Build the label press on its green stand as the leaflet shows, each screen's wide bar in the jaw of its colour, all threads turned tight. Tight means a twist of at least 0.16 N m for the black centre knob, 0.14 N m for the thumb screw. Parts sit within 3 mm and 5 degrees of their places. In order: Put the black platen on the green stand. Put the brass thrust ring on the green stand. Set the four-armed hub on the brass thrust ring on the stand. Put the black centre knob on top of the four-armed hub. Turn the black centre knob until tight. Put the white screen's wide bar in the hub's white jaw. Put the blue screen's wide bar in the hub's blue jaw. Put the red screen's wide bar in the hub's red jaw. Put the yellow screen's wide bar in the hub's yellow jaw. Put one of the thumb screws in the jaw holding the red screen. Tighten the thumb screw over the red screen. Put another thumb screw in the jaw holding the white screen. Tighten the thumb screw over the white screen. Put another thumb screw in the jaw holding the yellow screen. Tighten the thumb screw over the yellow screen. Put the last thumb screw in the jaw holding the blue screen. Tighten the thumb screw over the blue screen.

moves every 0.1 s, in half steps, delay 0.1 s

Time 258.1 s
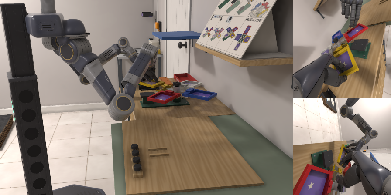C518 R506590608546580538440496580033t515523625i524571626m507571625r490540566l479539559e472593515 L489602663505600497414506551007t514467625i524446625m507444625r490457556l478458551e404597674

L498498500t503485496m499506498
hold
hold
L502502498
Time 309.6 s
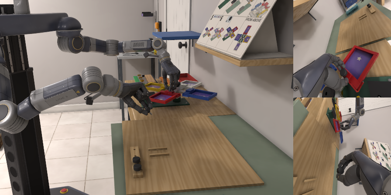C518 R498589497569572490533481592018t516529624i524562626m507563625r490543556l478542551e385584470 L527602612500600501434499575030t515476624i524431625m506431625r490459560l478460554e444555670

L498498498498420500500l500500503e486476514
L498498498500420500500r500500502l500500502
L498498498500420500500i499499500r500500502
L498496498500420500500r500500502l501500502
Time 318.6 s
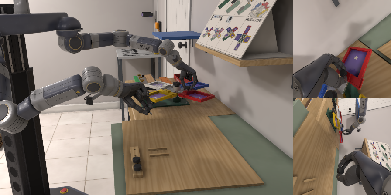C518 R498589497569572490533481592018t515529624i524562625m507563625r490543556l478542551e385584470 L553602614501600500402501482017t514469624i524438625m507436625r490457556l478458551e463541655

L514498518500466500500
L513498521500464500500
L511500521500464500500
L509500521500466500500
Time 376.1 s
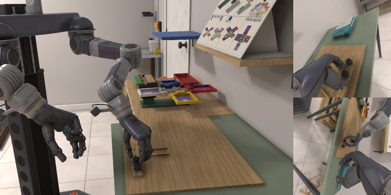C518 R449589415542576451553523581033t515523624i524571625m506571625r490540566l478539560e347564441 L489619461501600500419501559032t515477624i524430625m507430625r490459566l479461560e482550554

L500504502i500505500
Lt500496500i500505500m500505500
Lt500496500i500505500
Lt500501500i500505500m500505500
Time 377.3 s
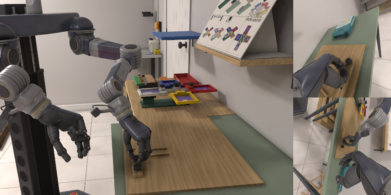C518 R453591418537580454558519579033t515523624i524571625m506571625r490540566l478539560e351564439 L489617461500600500418500558018t515470624i524437626m506437625r490459561l479460555e482549554

R552520544523520509500 L498456504e504478502
R556522546523522509500 L501446510498498498500m500505498r500499497l500500498e509476509
R556522546523524509500 L504438520493496495500e517468520
R556522548525524509500 L510440535489492493500e524468533
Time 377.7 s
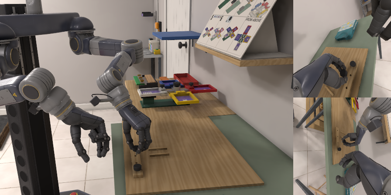C518 R464597428524590464569510571033t515523624i524571625m506571625r490540566l478539560e363564437 L489606463502600498418503557018t515471624i524437626m506437625r491459558l479460553e484543556

R556518548523522509500 L518444552485488490500r499499498l500499499
R558516547523522509500 L524454566480486486500
R558514547525524509500e563496504 L528466577478484485500
R556516546525524509500e561496507 L530480583478482483500r500499499l500499499
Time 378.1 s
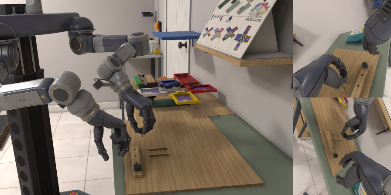C518 R477601438511597479580504559033t515523624i524571625m506571625r490540566l478539560e376563438 L495596475512598484413518547018t515471624i524437626m506437625r490458556l479459552e492538570

R554522544523522509500e560502511 L533488587478482483500e527498575
R549528540523522509500e556508515 L533492589476484483500e522504578
R543530535521520508500 L533492591476482483500e518510580
R531524526515516504500 L531492591476482483500e511512575
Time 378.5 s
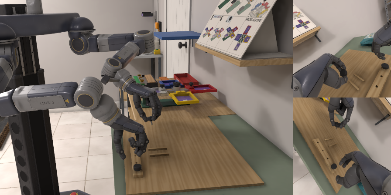C518 R487607447502600495589501546033t515523624i524571625m506571625r490540566l478539560e388564441 L503593494528591470412537530018t515471624i524437626m506437625r490457556l478458551e496538587

R520516518508510503500 L531488589476482483500e507512574
R509510509506506501500 L530486581478484485500e502512568
R502502504 L527484571482486486500e499508559
R498500502500500500500e502504504 L519488554486488488500e497508545
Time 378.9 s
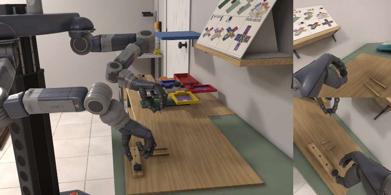C518 R490610450500600500591500541033t515523624i524571625m506571625r490540566l478539560e391565442 L510590511542581459415551512018t515471624i524437626m506437625r490457556l478458551e497540603

Re504496502 L513490537489492491500e497508529
L506496519
L503498508498498498500
hold
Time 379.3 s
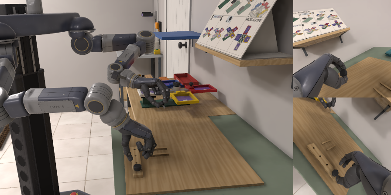C518 R490610450500600500591500541033t515523624i524571625m506571625r490540566l478539560e391565442 L512589516547577457417555506018t515471624i524437626m506437625r490457556l478458551e496541607

hold
R498504500
R496510500
R494522501
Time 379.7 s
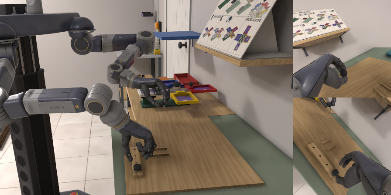C518 R490611450500600500591500541033t515523624i524571625m506571625r490540566l478539560e391566442 L512589516547577457417555506018t515471624i524437626m506437625r490457556l478458551e496541607

R494530501
R496532500
R498528500t500503500i500496500m500496500
R498518502t500504500i500495500m500495500
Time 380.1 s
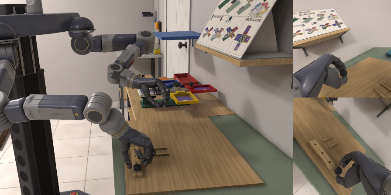C518 R490618449500600500591500541032t515523624i524570625m506570625r490540566l478539560e390569444 L512589516547577457417555506018t515471624i524437626m506437625r490457556l478458551e497541607

R498510502i500495500m500495500
Rt500503500i500495500m500495500
Rt500503500i500495500m500495500
Rt500503500i500495500m500495500
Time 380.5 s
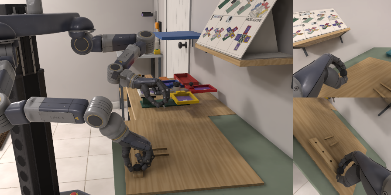C518 R490619449500600500591500541022t515527624i524564626m506564626r490540566l478539560e390570444 L512589516547577457417555506018t515471624i524437626m506437625r490457556l478458551e497541607

Rt500499500i500499500m500495500
Rt500502499i500498499m500499499
Rt500508498i499496498m500497498r500500498l501501498
Rt501511498r500500497 L498498504
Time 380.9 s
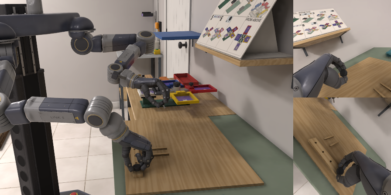C518 R490619449500600500591500541020t515527624i524562625m506562625r490540566l479539559e390570444 L512589516547577457417555506018t515471624i524437626m506437625r490457556l478458551e497541607

R498494502t501509498i499496499l501501497 L501498512502496502500
R498490502r500500497 L507500523503494506500
R498480502m500496498r500500497l501500498 L514502545503488510500e496492531
R496472502i499495499r500500497l500500498 L518504564504484514500e494490547
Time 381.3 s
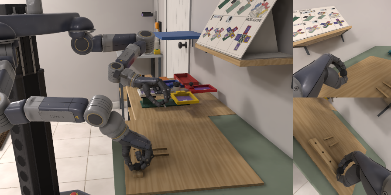C518 R490617449500600500591500541019t515528624i524563625m506562625r490540562l479540556e390569443 L514589521546579461414551503018t515471624i524437626m506437625r490457556l478458551e496541611

R498460504e500492498 L524504580504480518500e487486560
R501450506502500498500r500501497l500500498e503478492 L527504589506476519500e482484567
R506446513501502494500e499476490 L530504595506474519500e478482567
R511450521501504488500m500497499r500501497l500501498e493488493 L530506595506474519500e476482565
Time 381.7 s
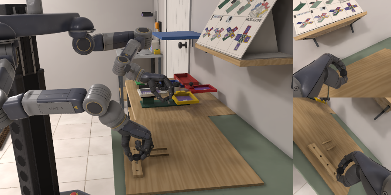C518 R490607451502600500591498541019t515528624i524562625m506562625r490541559l479540554e390565442 L520591540540587471409539489018t515471624i524437626m506437625r490457556l478458551e492537625

R518460536502508480500e490504499 L529504593506474519500e469482562
R526468547501512474500 L527504591506476519500e469482556
R531474555500514470500t500509498m500496499r500501499l500501498 L529504589506476519500e468482552
R533476556502514468500 L529506589506476519500e468484548
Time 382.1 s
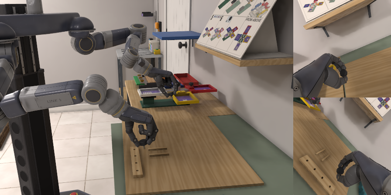C518 R497600460520598500592481533019t515528624i524563626m506562625r490541557l478541552e387568442 L526592561531593482407526473018t515471624i524437626m506437625r490457556l478458551e485533639

R533476558502514468500r500501499 L529506587506476519500e469484544
R533476558502514468500i499495498r499501499 L529504589508476519500e470482538
R532478561502514468500t501510498 L529504591508476519500e472484532
R532480561502514468500m499495498 L529506593506474519500e473492529
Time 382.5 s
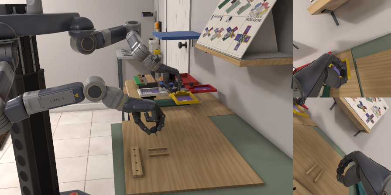C518 R505595473543590498588459523019t515528624i523562625m507562625r490542556l478542551e387575445 L532594581520598492410514458018t515471624i524437626m506437625r490457556l478458551e478530647

R534476560502514468500i500494499r500501500 L530506595507474521500e477494525
R533478558502514468500t501511497 L529506593507476521500e484490514
R530482551500514470500i499493498 L526506583506478517500e489494509
R525484541501512474500 L523504570506480513500e495498505
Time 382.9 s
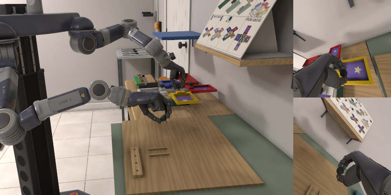C518 R514590485562578494578439513018t515529624i524562626m506562625r490543556l478542551e391590458 L538596601505600498418503442018t515471624i524437626m506437625r490457556l478458551e473528652

R516488528500508482500t501511497 L514502549505486509500e498500502
R508492517499504488500i499494498 L508498529503492506500e500498500
R503496506499502494500 L502498514
Lt500488496i498508497
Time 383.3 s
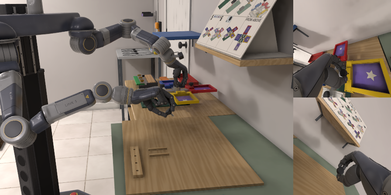C518 R517588490569572492572432510018t515529624i524562625m506562625r490543556l478542551e393596466 L541596609500600500423500437018t515471624i524437626m506437625r490457556l478458551e472528653

L498498500502500500500
hold
hold
hold
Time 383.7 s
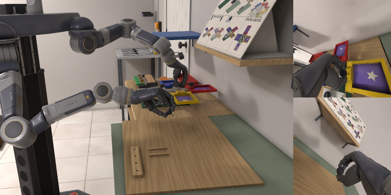C518 R517588490569572492572432510018t515529624i524562625m506562625r490543556l478542551e393596466 L541597609500600501423500437018t514471624i523438625m506437625r490457556l478458551e473528652

R496498498 L498496496
hold
R496498498
hold
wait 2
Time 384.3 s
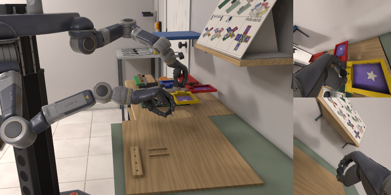C518 R517588489569572492572432510018t515529624i524562625m506562625r490543556l478542551e393596466 L541596608500600501423500437018t513471624i523438625m506437625r490457556l478458551e473528652

L500502500498502500500
L504506502t503487497i499507498
L504506502
L500508500500502500500
L496510498
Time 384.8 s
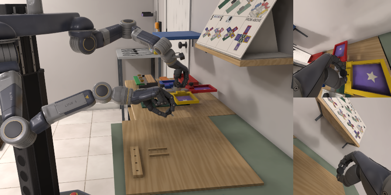C518 R517588489569572492572432510018t515529624i524562625m506562625r490543556l478542551e393596466 L542598609500600500422500437018t515471624i523438625m506437625r490457556l478458551e473529652

L496510498
L498510500
L498510500
hold
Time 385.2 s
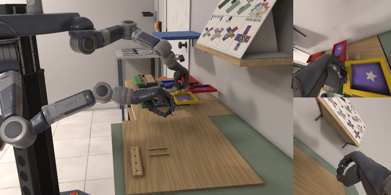C518 R517588489569572492572432510018t515529624i524562625m506562625r490543556l478542551e393596466 L542601609499600500422499438018t515471624i524438625m506437625r490457556l478458551e473531652

hold
hold
L496500500500540500500e473496523
L496500500498580500500
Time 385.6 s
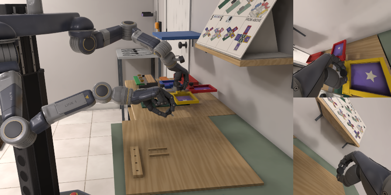C518 R517588489569572492572432510018t515529624i524562625m506562625r490543556l478542551e393596466 L542601608499600500415499447018t515471624i524438625m506438625r490457556l478458551e471530654

L496498500498594498500e435498548
L496500500500592498500t499487497m500503499e446488535
L498500500500582500500
L500500500500572500500e474512517
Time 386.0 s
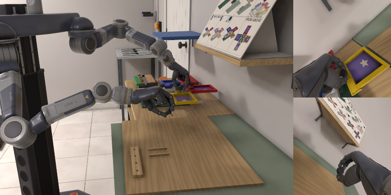C518 R516588489569572492572432510018t515529624i524562625m506562625r490543556l478542551e393596466 L542601608499600500401499511018t515471624i524438625m506438625r490457556l478458551e459529663

L500500502498566498500
L500498502498566498500
L498498502500566498500
L498500500500570500500e507596495
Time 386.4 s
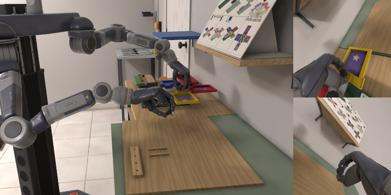C518 R516588489569572492572432510018t515529624i524562625m506562625r490543556l478542551e393596466 L542601609500600500417500556018t515471624i524437625m506438625r490457556l478458551e456538665

L498500500500580500500e524608479
L498500500500590500500
L498500500500596500500
L498500500500598500500
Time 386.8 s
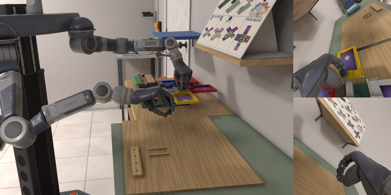C518 R516588489569572492572432510018t515529624i524562625m506562625r490543556l478542551e393596466 L542601609500600500468500595018t515470624i524437625m506437625r490457556l478458551e464554659

L498500500500598500500e583484434
L498500500500592500500t499491497i499506498e578466430
L498498500502560500500t500497499i500502499m500501499
Lt500501500i500499500m500499500
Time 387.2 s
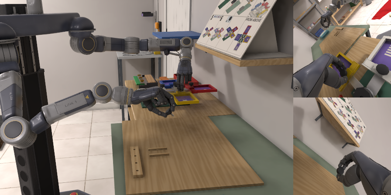C518 R517588489569572492572432510018t515529624i524562625m506562625r490543556l478542551e393596466 L542601609500600500528500596019t515471624i524437625m506437625r490457556l478458551e479550647

L496498500502492500500t500502500i500498500m500498500
L496498500500470500500t500503500i500497500m500496500
L496500500500438500500t500504500i500496500m500495500
L498500500502408500500i500496500r500500503l500501504e425508566
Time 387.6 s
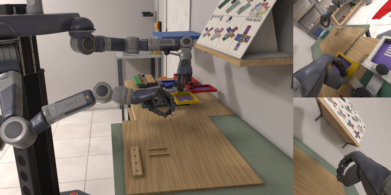C518 R517588489569572492572432510018t515529624i524562625m506562625r490543556l478542551e393596466 L542602609499600501506499600026t515474624i524434625m506433625r490457556l478458551e473552652

L498496498500396500500r500501504l500501503
L496496498500398498500r500502507l501502506e428484553
L496496498500408498500r500501504l500501503e446464539
L498496498500418498500r500499503l500500503e463446527
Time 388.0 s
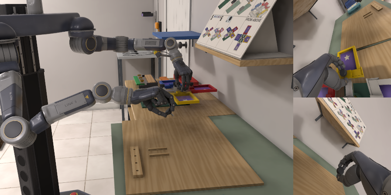C518 R516588489569572492572432510018t515529624i524562625m506562625r490543556l478542551e393596466 L542601609499600501437499577030t515476624i524431625m506431625r490459562l478461557e458548664

L498498498498424500500r500500502l500500502
L496500498498428500500l501501502
L496498498500430500500r500500502l501501502e506472497
Re500498502 L496498498500428500500r500500502e513516492
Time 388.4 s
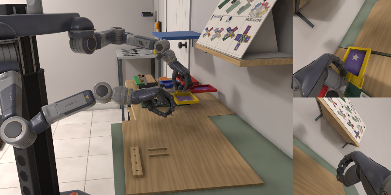C518 R517588489569572492572432510018t515529624i524562625m506562625r490543556l478542551e393596466 L542601609499600500406499534030t515476624i524431625m506431625r490459564l479461559e456538665

L500498498500418500500r500501501e526556485
L500498500500406500500t500498500i500502500r500501501e543558473
L500498500500398500500t500495500i500505500m500504500
L500498500502394500500e578506444
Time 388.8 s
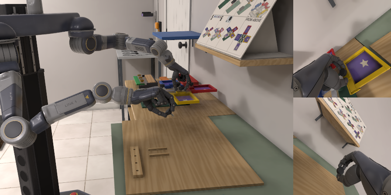C518 R517588490569572492572432510018t515529624i524562625m506562625r490543556l478542551e393596466 L542601609499600499405499468027t515474624i524433625m506432625r490460566l479461560e464547660

L498498500502422500500t500495500i500505500
L498496500502466500500t500496500i500503500m500504500
Lt501500500i500501500m501500500
Lt501495498i499502499m500501499r500500499l500500499
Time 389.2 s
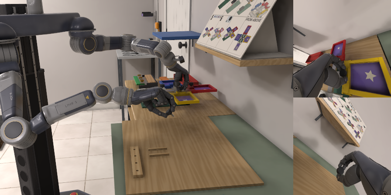C518 R517588489569572492572432510018t515529624i524562625m506562625r490543556l478542551e393596466 L542601609500600499422500438021t515472625i524436626m506435625r490460566l479461560e471547654

Rt500511497i499493498m501495498 Lt501489497i499505499m500503499r500500497l500500498
Lt501487496i499506498m500505498l501500497
L498498498502512500500r500500497
L498498500500548500500t501488497i499507498m500505499r500500497l501499497
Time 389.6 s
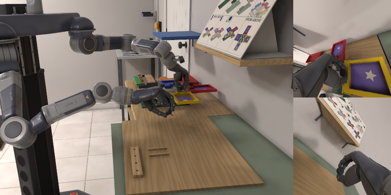C518 R517588489569572492572432510018t515528624i524562625m507562625r490543556l478542551e393596466 L542601609500600500420500441019t515470624i524436625m506436624r490460563l479461557e471547655

L496498500498580500500t501489497r500500497e441496545
L496498500498594500500t500492498i499506498m500503499r500500497l500500498
L496498500500594500500t500490498m500503499r500500497l500500498e446490535
L498498500500586498500t500489497i499507498m500504498l500500498e459484525
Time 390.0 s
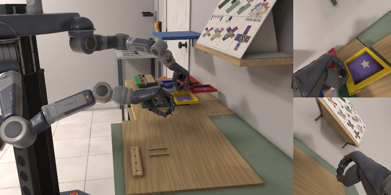C518 R516588490569572492572432510018t515528624i524562625m507562625r490543556l478542551e393596466 L542601609499600500400499501019t516470624i524436625m506436625r490460559l479461554e459546664

L498498500498578498500t500487496r500499498l500499498
L498498500498574498500
L500498500498574498500r499499498l500499499
L500498500500576500500t499490497i498506498m500503499r499499499l500499499
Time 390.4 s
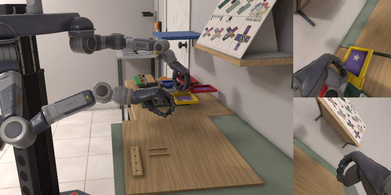C518 R516588489569572492572432510018t515528624i524562625m507562625r490543556l478542551e393596466 L542601609499600500416500554018t516470624i525436625m506436624r490459557l479460552e455549665

L500498498500584500500t499492498i498506499
L498498498500590498500t499490497m500504499r500498499l500499499e548524468
L498498500500594498500t499488497i499507498
Rt502512497 L498498500500596500500
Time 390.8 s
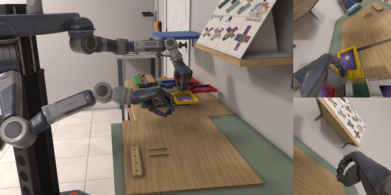C518 R517588489569572492572432510018t515528624i524562625m507562625r490543556l478542551e393596466 L542601609499600500466500594019t515470624i524436626m506436625r490457556l478458551e464554659

L498498498500598500500m500505498e579482436
L498498498502594498500t500491498i499506499m500504499e582466430
L498496498502562498500t500496499i500502500m500501500
L496496498502526500500t501500500i500499500m500499500
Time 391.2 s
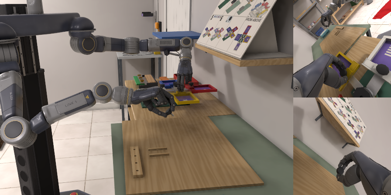C518 R517588489569572492572432510018t515528624i524562625m507562625r490543556l478542551e393596466 L542601609500600500527500596019t515471624i524436626m506436625r490457556l478458551e478550647

L496498500502496500500t500501500i500497500m500498500
L496498500500472500500t500503500i500496500m500496500
L496498500500440500500t500503500i500496500m500496500e451510548
L496500500502410500500m500498500
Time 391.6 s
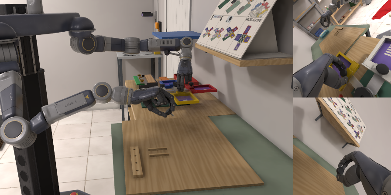C518 R517588489569572492572432510018t515528624i524562625m507562625r490543556l478542551e393596466 L542601609500600500507500600026t515474624i524432626m506432625r490457556l478458551e474551652

L496498500502398500500t500502500i500498500m500499500r500501502l500501501e421502564
L496496500500396500500r500500504l501502505
L496496498498406498500m500499500r500501504l500501504e443464541
L498498496498418498500r500503504l500501503
